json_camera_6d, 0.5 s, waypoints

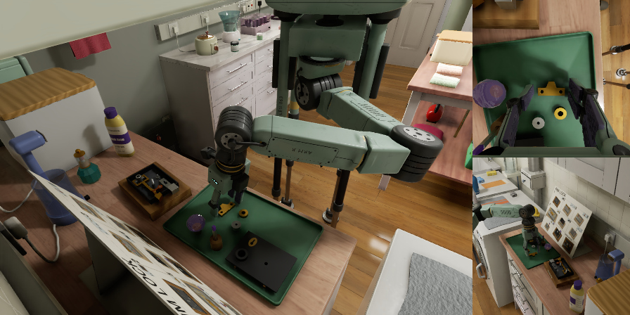R -28 115 701, -10 69 72, 69 -47 55, 62. Base. Camera 549, -6 -79 -61
{"arm": {"position": [-0.028, 0.115, 0.701], "rotation": [-0.715, -0.552, 0.430, 0.692, -0.469, 0.549], "gripper": 0.062}, "base": [0.000, 0.000, 0.000]}

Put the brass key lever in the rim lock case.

{"arm": {"position": [-0.029, 0.119, 0.704], "rotation": [-0.715, -0.547, 0.434, 0.692, -0.469, 0.549], "gripper": 0.046}, "base": [0.000, 0.001, 0.000]}
